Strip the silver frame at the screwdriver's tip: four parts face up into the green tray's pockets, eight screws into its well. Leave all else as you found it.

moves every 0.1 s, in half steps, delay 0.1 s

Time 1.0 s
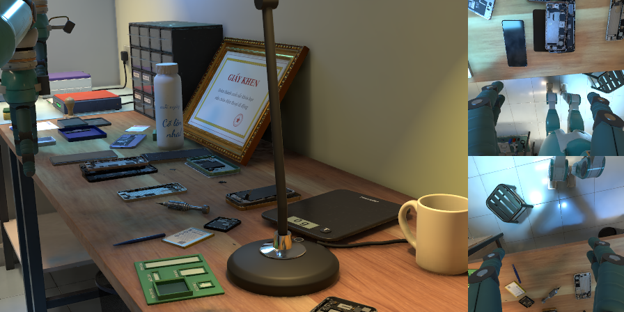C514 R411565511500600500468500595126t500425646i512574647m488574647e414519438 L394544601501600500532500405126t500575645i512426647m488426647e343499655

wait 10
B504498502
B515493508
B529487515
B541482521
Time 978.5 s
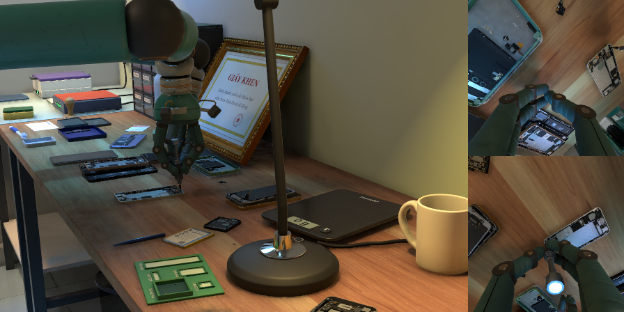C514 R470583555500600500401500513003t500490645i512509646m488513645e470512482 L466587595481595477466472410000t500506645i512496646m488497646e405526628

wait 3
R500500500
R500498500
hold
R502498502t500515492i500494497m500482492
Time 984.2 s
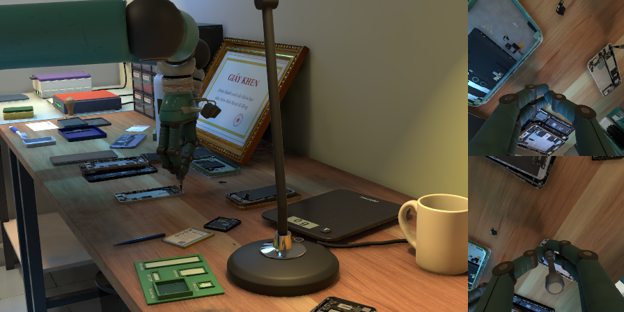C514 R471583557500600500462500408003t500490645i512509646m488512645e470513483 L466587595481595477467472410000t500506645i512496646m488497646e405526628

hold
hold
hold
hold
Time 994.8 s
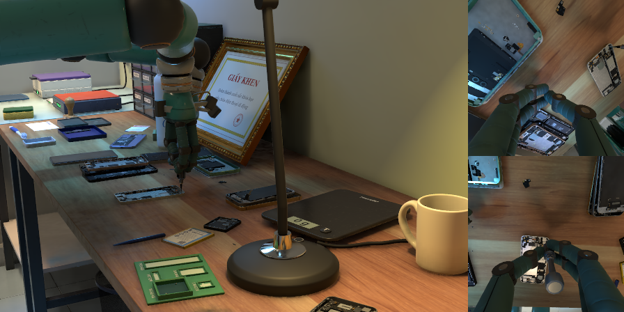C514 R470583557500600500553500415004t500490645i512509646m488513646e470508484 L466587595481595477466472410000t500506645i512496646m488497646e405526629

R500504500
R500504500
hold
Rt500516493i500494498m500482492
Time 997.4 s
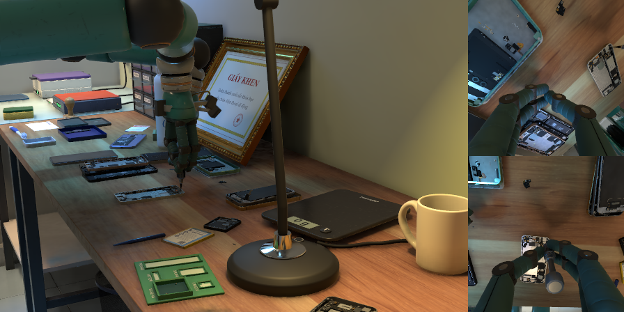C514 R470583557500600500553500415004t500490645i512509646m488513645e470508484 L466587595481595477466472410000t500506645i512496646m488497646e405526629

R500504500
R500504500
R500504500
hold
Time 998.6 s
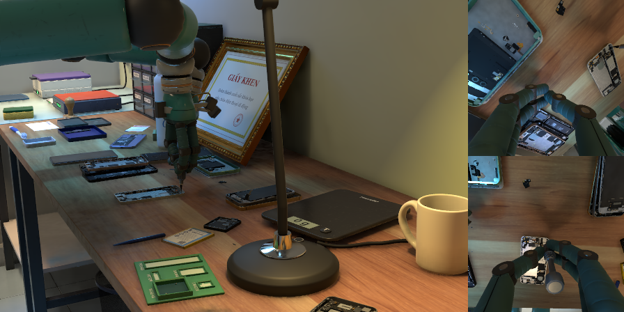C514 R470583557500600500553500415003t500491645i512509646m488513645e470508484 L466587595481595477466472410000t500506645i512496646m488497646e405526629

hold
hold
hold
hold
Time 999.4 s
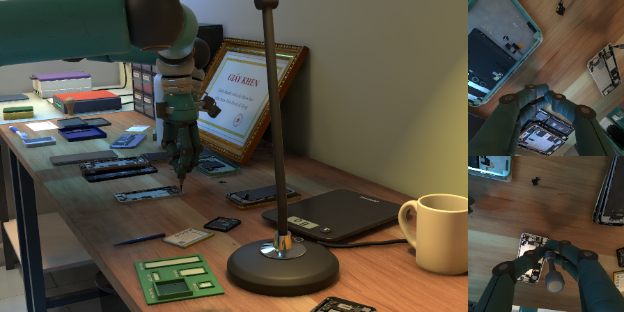C514 R470583557500600500575500434003t500491645i512509646m488513645e470509484 L466587595481595477466472410000t500506645i512496646m488497646e405526629

R498504498500398500500
R496504499498396500500
R498504498498394500500e500500500
R497504496500396500500
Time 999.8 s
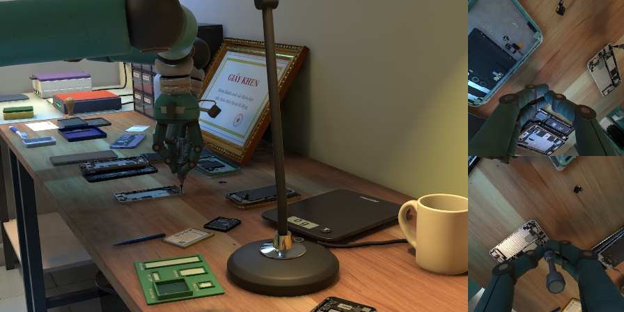C514 R469583557500600500600500502003t500491645i512509646m488513645e470509484 L466587595481595477467472410000t500506645i512496646m488497646e405526629

R497504496500396500500
R497504496498402500500
R499504496498436500500e500498500
R500504498
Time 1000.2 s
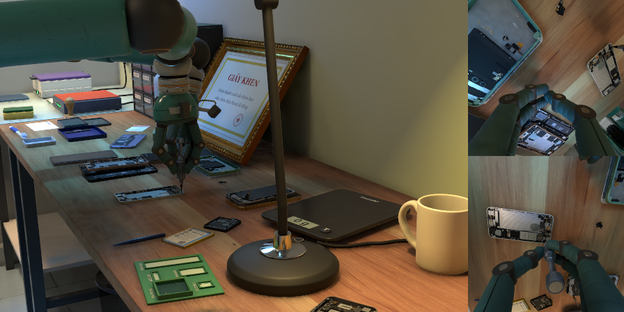C514 R469583557500600500579500562003t500491645i512509646m488513645e470510484 L466587595481595477466472410000t500506645i512496646m488497646e405526629

hold
hold
hold
hold
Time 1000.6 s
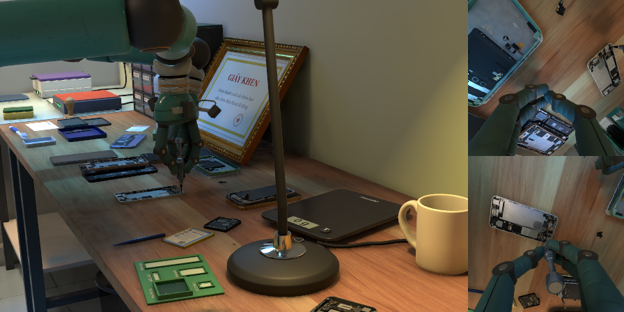C514 R469583556500600500572500570003t500491645i512509646m488513645e470509484 L466587595481595477466472410000t500506645i512496646m488497646e405526629

hold
hold
hold
hold
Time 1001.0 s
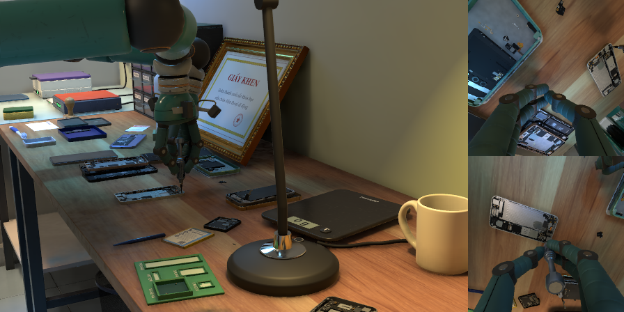C514 R469583557500600500572500570003t500491645i512509646m488513645e470509484 L466587595481595477466472410000t500506645i512496646m488497646e405526629

hold
hold
hold
R500504498500470500500
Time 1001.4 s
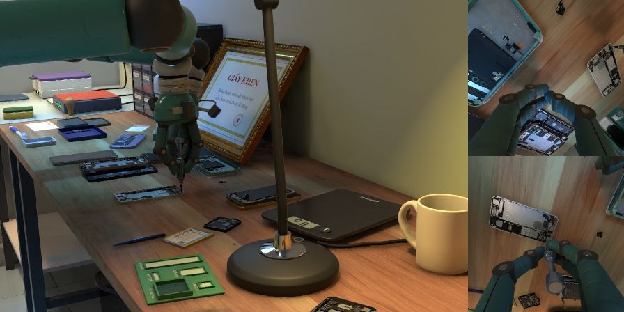C514 R469583557500600500572500570003t500491645i512509646m488513645e470509484 L466587595481595477466472410000t500506645i512496646m488497646e405526629

R499504496500438500500
R499504496500414500500
R499504496498402500500e500500498
R501504496498396500500
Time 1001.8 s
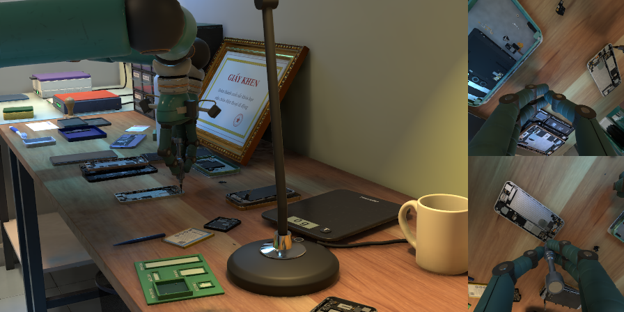C514 R469583556501600500532500595003t500491645i512509646m488513645e470510483 L466587595481595477467472410000t500506645i512496646m488497646e405526629

R501504496498396500500
R503504495498396500500
R503504495498396502500e500498500
R504504497500396502500
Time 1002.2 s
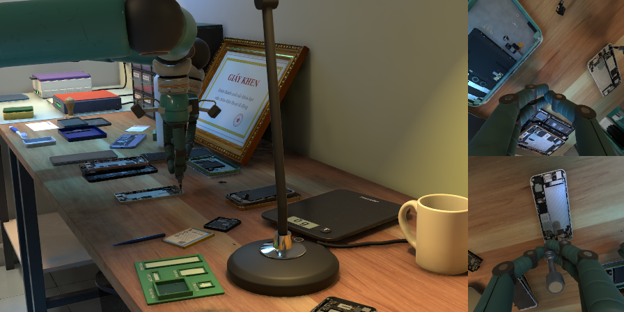C514 R469583556501600500458500591003t500491645i512509646m488513645e470510482 L466587595481595477467472410000t500506645i512496646m488497646e405526628

R504504497500402500500
R502504498500436500500
R500504498498476500500
hold
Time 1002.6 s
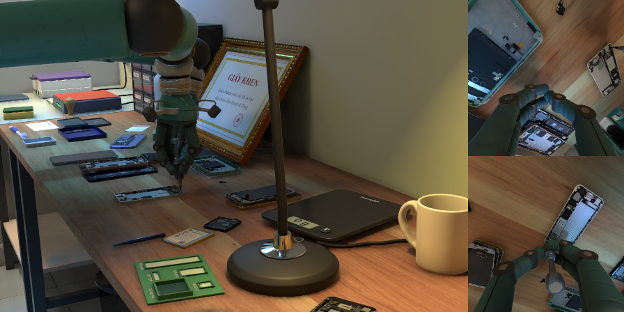C514 R470583555500600500417500555003t500491645i512509646m488513645e470510482 L466587595481595477466472410000t500506645i512496646m488497646e405526628

hold
hold
hold
hold
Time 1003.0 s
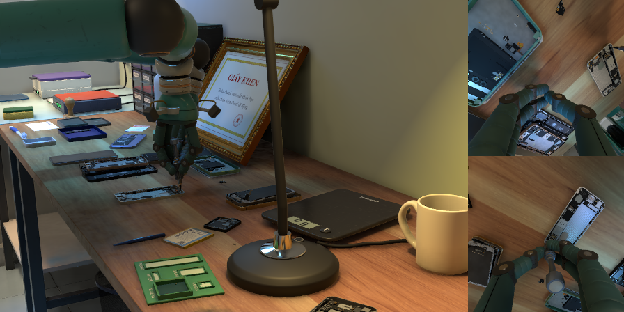C514 R470583555500600500416500554003t500491645i512509646m488513645e470511482 L466587595481595477466472410000t500506645i512496646m488497646e405526628

hold
hold
hold
hold
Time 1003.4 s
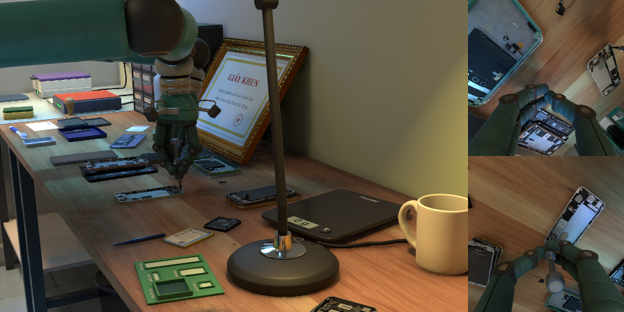C514 R470583555500600500416500554003t500491645i512509646m488513645e470510482 L466587595481595477467472410000t500506645i512496646m488497646e405526628

hold
hold
hold
R502504498500470500500
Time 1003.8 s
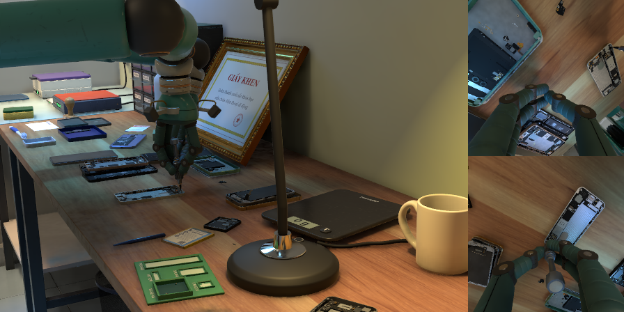C514 R470583555500600500416500554003t500491645i512509646m488513645e470510482 L466587595481595477466472410000t500506645i512496646m488497646e405526628

R504504499500440500500
R504504499498416500500e500500500
R502504500498404500500
R502504502498398500500
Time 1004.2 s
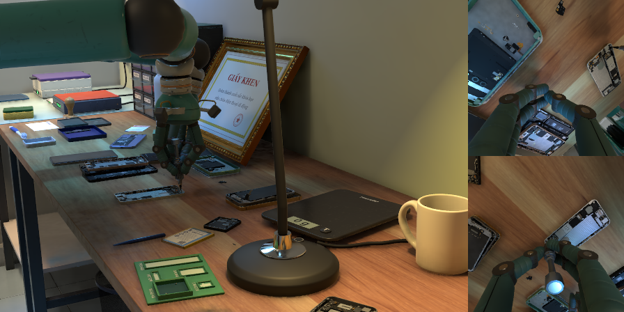C514 R470583555500600500400500510003t500491645i512509646m488513645e470511482 L466587595481595477467472410000t500506645i512496646m488497646e405526628

R504504501500396500500e500500502
R502504502500396500500
R502504502498396500500
R502504502498396500500
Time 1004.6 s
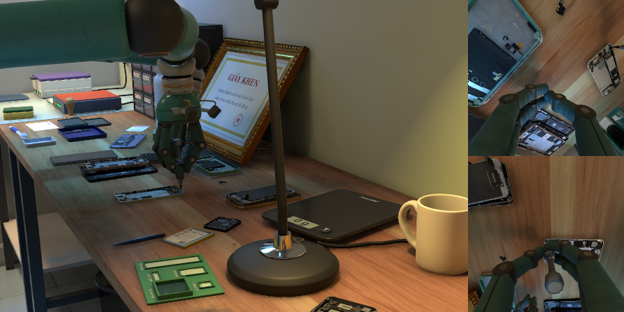C514 R471583556500600500415500447003t500491645i512509646m488513645e470511482 L466587595481595477466472410000t500506645i512496646m488497646e405526629

R500504502500404500500e500502500
R500504500500438500500
hold
hold
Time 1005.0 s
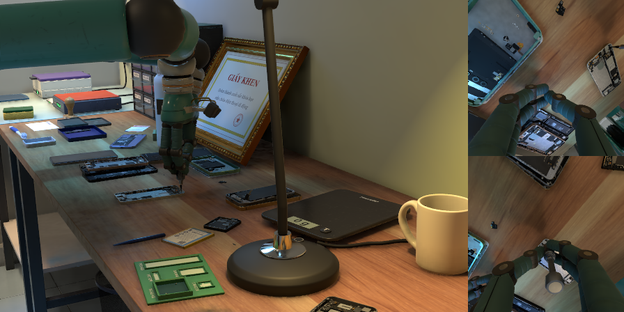C514 R471583556500600500465500406003t500491645i512509646m488513645e470511483 L466587595481595477466472410000t500506645i512496646m488497646e405526629

hold
hold
hold
hold
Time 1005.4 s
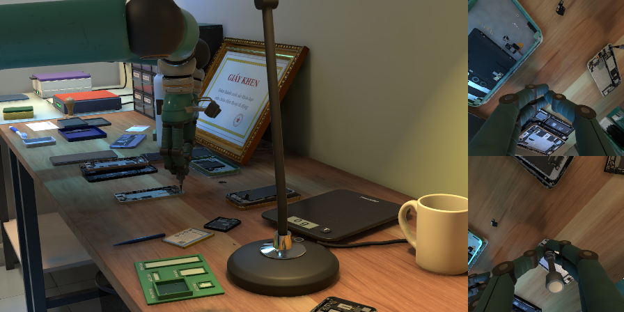C514 R471583556500600500465500406003t500491645i512509646m488513645e470511483 L466587595481595477467472410000t500506645i512496646m488497646e405526629

hold
hold
hold
hold
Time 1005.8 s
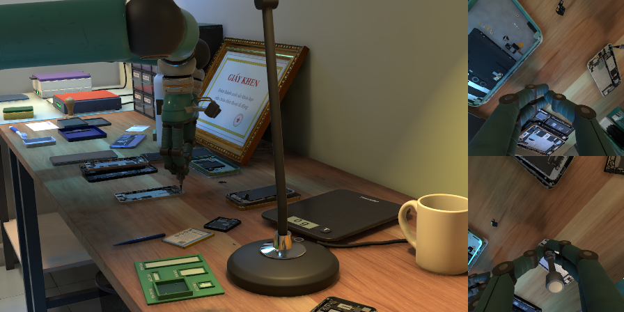C514 R471583556500600500465500406003t500491645i512509646m488513645e470511483 L466587595481595477466472410000t500506645i512496646m488497646e405526629

hold
hold
R500502500
hold
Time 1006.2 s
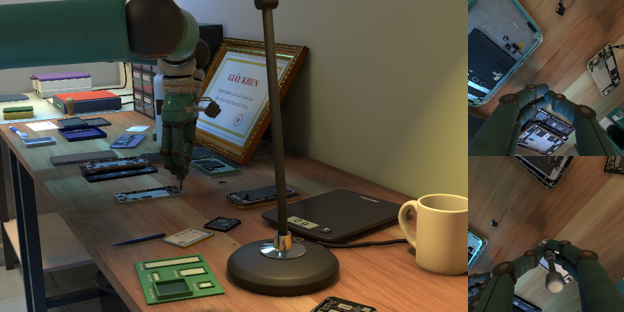C514 R471583556500600500465500406003t500491645i512509646m488513645e470511483 L466587595481595477466472410000t500506645i512496646m488497646e405526629

R500500498
R502498498
R502494500t500519490i500492497m500480491
R500492500t500515493i500495499m500483493
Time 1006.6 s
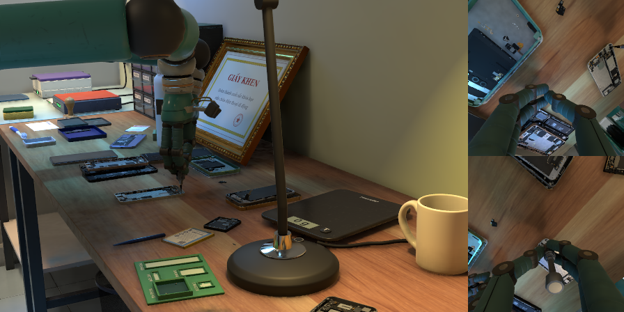C514 R471583556500600500465500406003t500491645i512509646m488513645e470511483 L466587595481595477466472410000t500506645i512496646m488497646e405526629

R500488500
R500486500500506500500i500495498
R500488500500542500500i500494497
R500496498500580500500e499494496
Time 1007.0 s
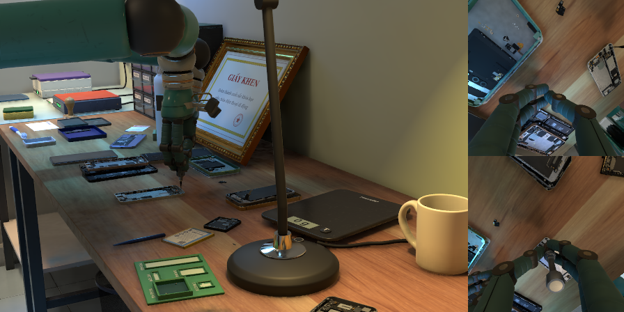C514 R471581556500600500460500408004t500490645i512509646m488513646e470510482 L466587595481595477466472410000t500506645i512496646m488497646e405526629

R499500496500598500500
R499500496500602500500t500517491i500493497m500481491e500492498
R497502496500604500500t500519490i500491496m500479490
R497500496500604500500t500521488i500489495m500478489
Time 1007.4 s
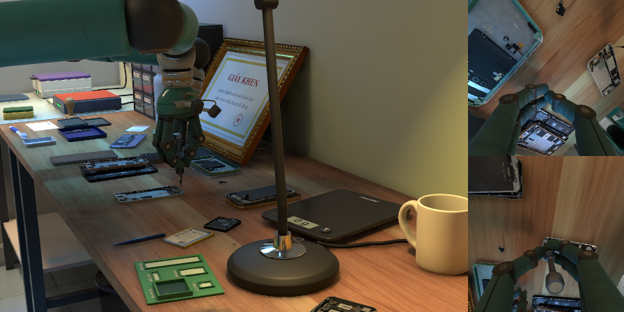C514 R471580555500600500410500457004t500490645i512509646m488513646e470509482 L466587595481595477467472410000t500506645i512496646m488497646e405526628

R498500498500604500500
R498500498500604500500t500521489e500494498
R496500499500602500500
R496498501500602500500
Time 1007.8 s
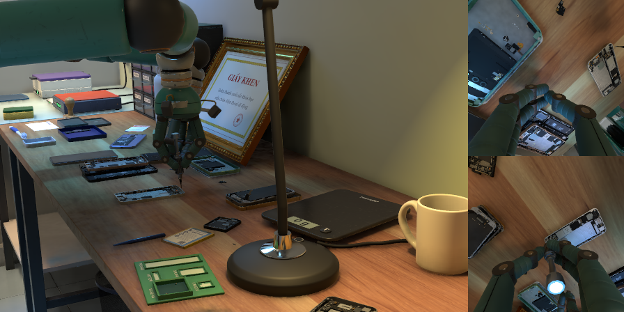C514 R470581555500600500405500531003t500491645i512509646m488513646e470508482 L466587595481595477466472410000t500506645i512496646m488497646e405526629

R496500501502604500500e500496498
R496500501502604500500
R498500500500604500500
R496500503500602500500e499494506
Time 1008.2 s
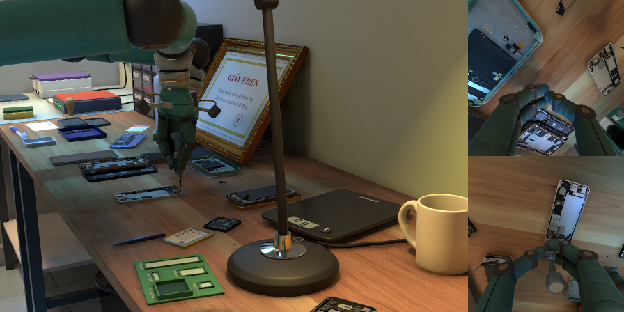C514 R470580555500600500445500583003t500491645i512509646m488513646e470508482 L466587595481595477466472410000t500506645i512496646m488497646e405526629

R497500505500602500500
R499500504502596500500
R500502500500562500500
R500500500500524500500
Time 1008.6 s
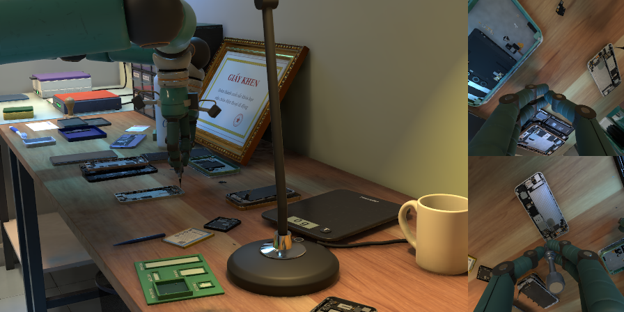C514 R469581556500600500521500598003t500491645i512509646m488513646e470508483 L466587595481595477467472410000t500506645i512496646m488497646e405526628

R500498500t500518491i500491497m500479491
Rt500514493i500495498m500483492
hold
hold
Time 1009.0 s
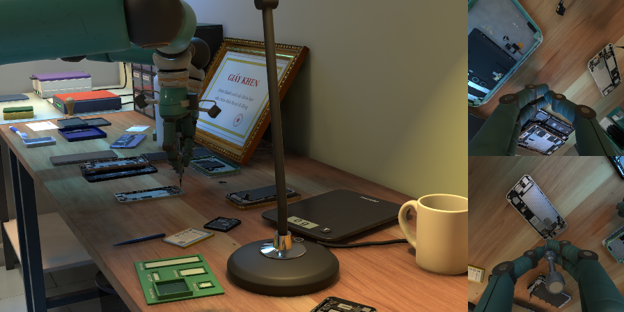C514 R469580556500600500526500597004t500490645i512509646m488513646e470508483 L466587595481595477466472410000t500506645i512496646m488497646e405526628

hold
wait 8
R500500502500544500500e499490504
R498500502500586500500
R501500504502602500500t500515493i500493498m500482492
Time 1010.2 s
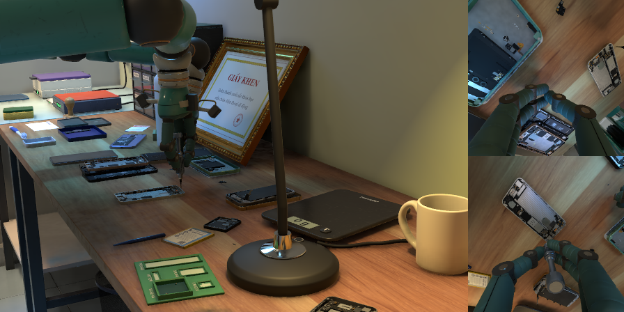C514 R469580556500600500546500589004t500490645i512510646m488513646e470507483 L466587595481595477467472410000t500506645i512496646m488497646e405526628

R501502504502604500500t500518491i500491496m500480491
R503498504500606500500t500520490i500490496m500479490e499492506
R502498502500606500500t500521489i500489495m500478489
R502498502502604500500
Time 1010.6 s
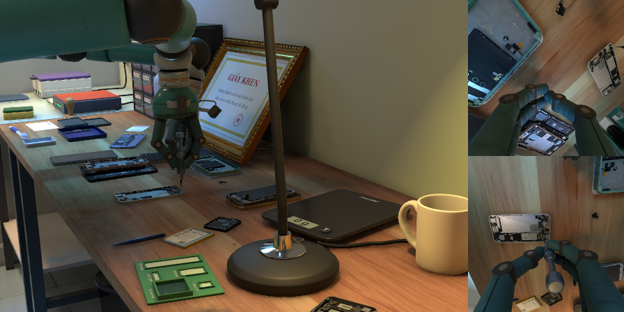C514 R469580557500600500597500523003t500491645i512509646m488513646e470506484 L466587595481595477467472410000t500506645i512496646m488497646e405526628

R502502502502604500500
R502500502500606500500e499492506
R502500502500606500500
R502498500500604500500
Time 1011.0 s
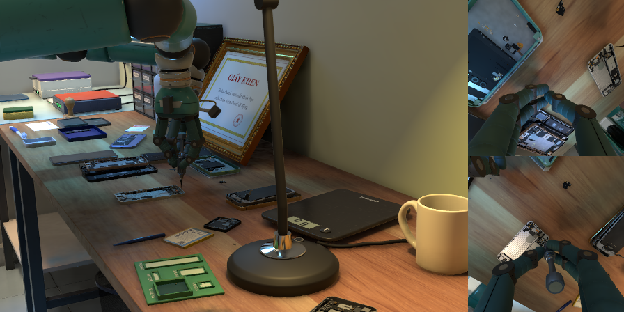C514 R470580557500600500590500457003t500491645i512509646m488513645e470505484 L466588595481595477466472410000t500506645i512496646m488497646e405526628

R504500499502598500500
R504506499502562500500
R500512500500524500500
R500512500t500518490i500491496m500480490
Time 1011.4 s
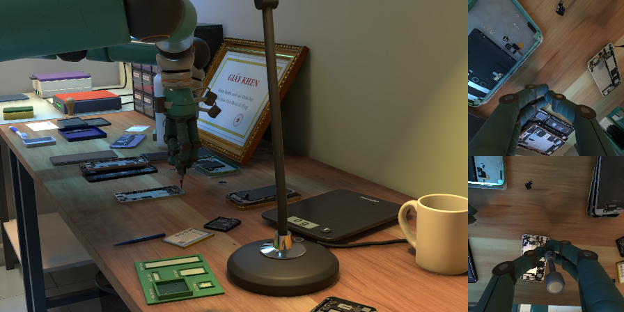C514 R470582557500600500553500415003t500491645i512509646m488513645e470506484 L466587595481595477466472410000t500506645i512496646m488497646e405526628

R500510500t500514493i500495498m500483492
R500508500
Re499494506
R500504500
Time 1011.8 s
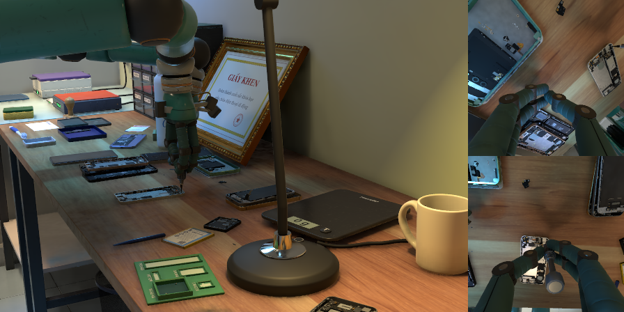C514 R470583557500600500553500415004t500490645i512509646m488513645e470506485 L466587595481595477467472410000t500506645i512496646m488497646e405526628

hold
hold
Rt500517492i500492497m500481492
Rt500519490i500491496m500480490
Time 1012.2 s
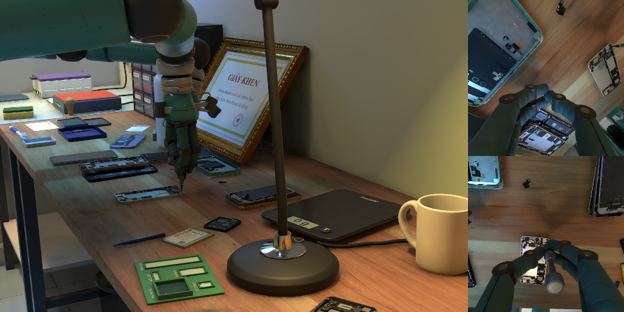C514 R470583557500600500553500415004t500490645i512509646m488513645e470506485 L466587595481595477467472410000t500506645i512496646m488497646e405526628

Rt500521489i500489495m500478489
hold
hold
hold
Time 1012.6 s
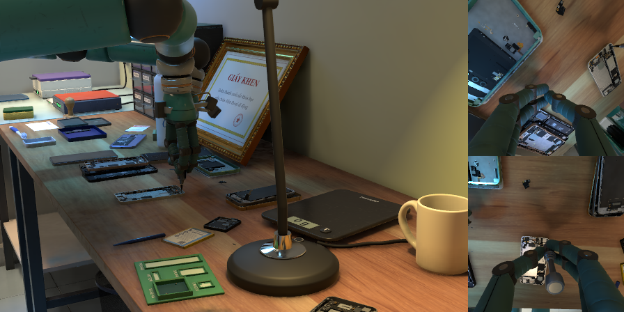C514 R470583557500600500553500415003t500491645i512509646m488513645e470506485 L466587595481595477467472410000t500506645i512496646m488497646e405526628

hold
hold
hold
hold
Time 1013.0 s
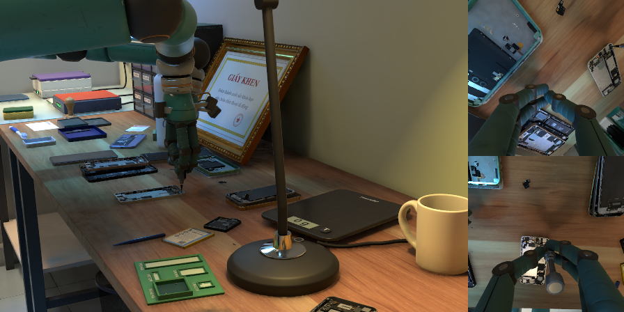C514 R470583557500600500553500415003t500491645i512509646m488513645e470506485 L466587595481595477466472410000t500506645i512496646m488497646e405526628

hold
hold
hold
R500500500
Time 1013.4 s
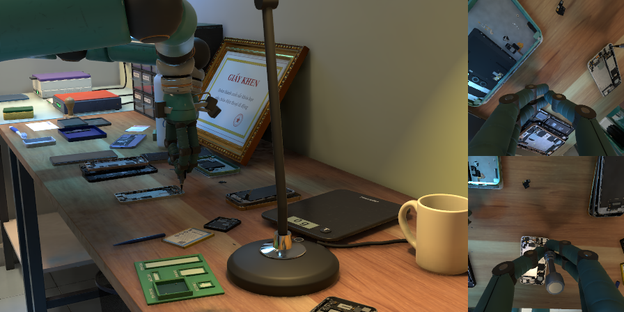C514 R470583557500600500553500415003t500491645i512509646m488513645e470506485 L466587595481595477466472410000t500506645i512496646m488497646e405526628

R500498500
R500498498t500518491i500491497m500480491
Rt500514493i500495498m500483493
R500500498
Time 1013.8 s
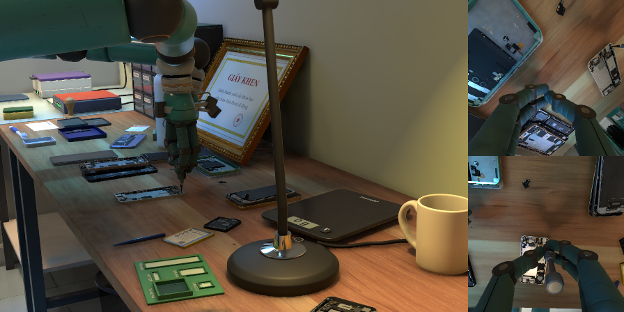C514 R470583557500600500553500415003t500490645i512509646m488513645e470505485 L466587595481595477467472410000t500506645i512496646m488497646e405526628

R500502500
R500504500
R500504500
hold
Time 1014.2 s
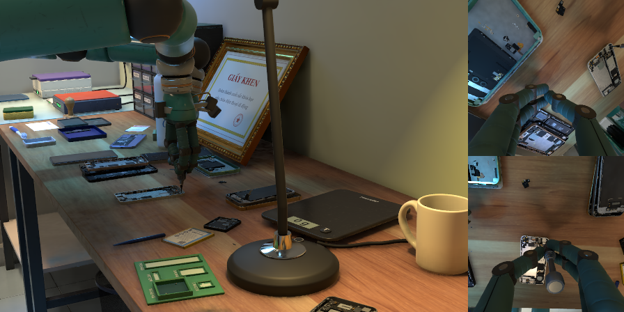C514 R470583557500600500553500415004t500490645i512509646m488513646e470506484 L466587595481595477466472410000t500506645i512496646m488497646e405526628

Rt500516492i500492497m500481492
Rt500519490i500490496m500479490
Rt500521489i500489495m500478489
hold
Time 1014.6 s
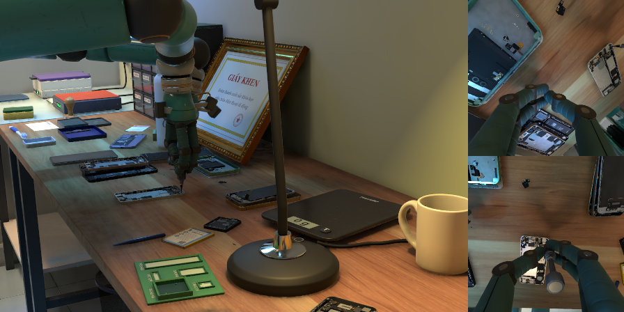C514 R470583557500600500553500415003t500491645i512509646m488513645e470506484 L466587595481595477467472410000t500506645i512496646m488497646e405526628

hold
hold
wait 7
R500500500
R500498500
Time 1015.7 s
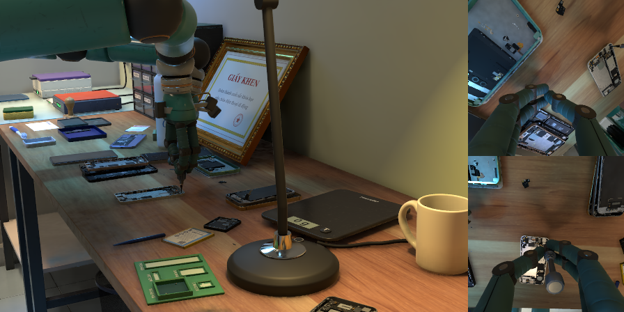C514 R470583557500600500553500415003t500491645i512509646m488513645e470506484 L466587595481595477466472410000t500506645i512496646m488497646e405526628

Rt500518491i500491497m500480491
Rt500514493i500495498m500483493
R500500500
R500502500
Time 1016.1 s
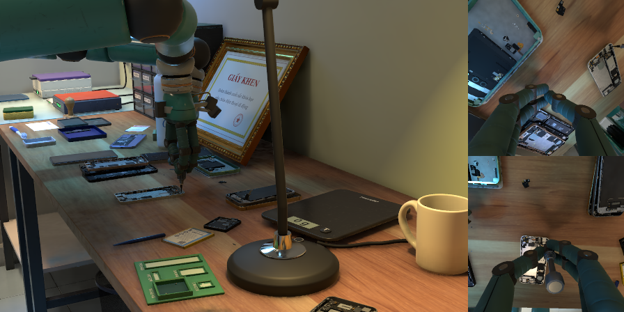C514 R470583557500600500553500415004t500490645i512509646m488513646e470506484 L466587595481595477466472410000t500506645i512496646m488497646e405526628

R500504500
R500504500
Rt500515493i500493497m500482492
Rt500517491i500491496m500480491
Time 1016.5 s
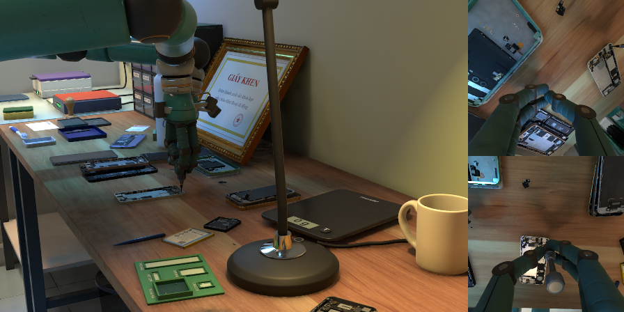C514 R470583557500600500553500415004t500490645i512509646m488513646e470506484 L466587595481595477466472410000t500506645i512496646m488497646e405526628

Rt500520490i500490496m500479490
Rt500521489i500489495m500478489
hold
Rt500520489
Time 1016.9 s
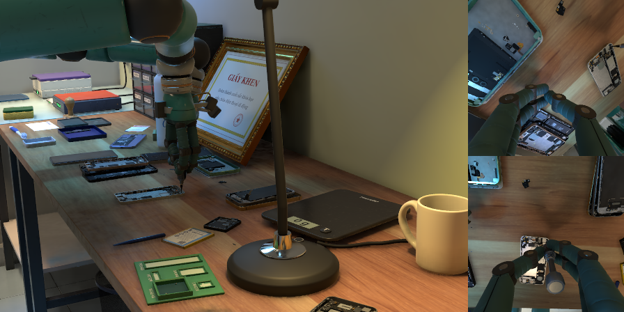C514 R470583557500600500553500415003t500491645i512509646m488513645e470506484 L466587595481595477467472410000t500506645i512496646m488497646e405526628

hold
hold
hold
hold
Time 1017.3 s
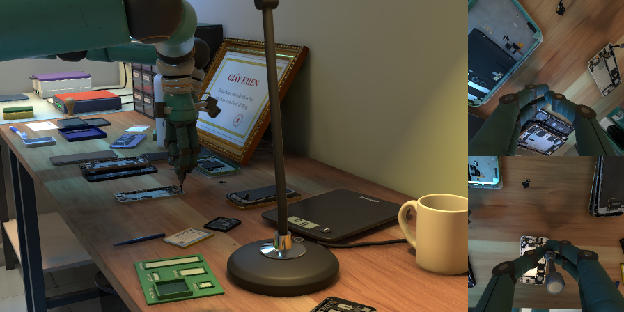C514 R470583557500600500553500415003t500491645i512509646m488513645e470506484 L466587595481595477467472410000t500506645i512496646m488497646e405526628

hold
hold
hold
hold
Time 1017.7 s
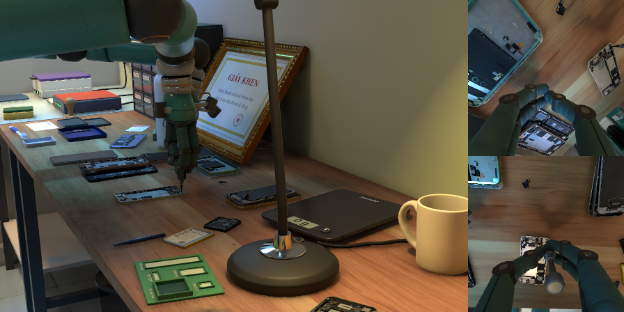C514 R470583557500600500553500415003t500491645i512509646m488513645e470506485 L466587595481595477466472410000t500506645i512496646m488497646e405526628

R498504500500470500500
R498504500500436500500
R498504500498412500500
R498504500498398500500e500502502
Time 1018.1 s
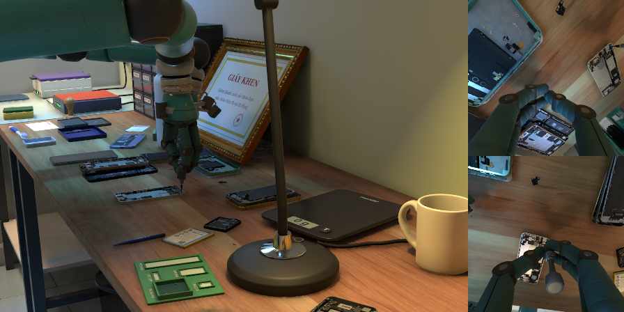C514 R470583557500600500570500429003t500491645i512509646m488513645e470506484 L466587595481595477466472410000t500506645i512496646m488497646e405526628

R496504501500392500500
R496504499500390500500
R497504496500390500500e501506496
R497504496498390500500
